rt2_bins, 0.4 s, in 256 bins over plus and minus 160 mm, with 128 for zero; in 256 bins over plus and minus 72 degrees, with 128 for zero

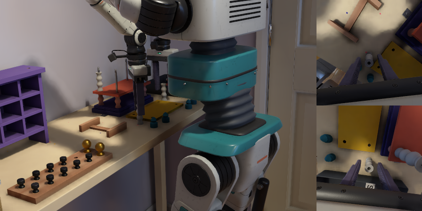R 469 -260 55, 0 0 -100, 99 17 0, 51. L 344 18 54, 0 0 -100, 81 -59 0, 52. Base. Camera -673 1049 510, 64 -71 -29, -75 -66 -4

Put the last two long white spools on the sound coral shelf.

0 128 128 128 128 128 128 254 128 128 129 128 128 128 255 128 128 128
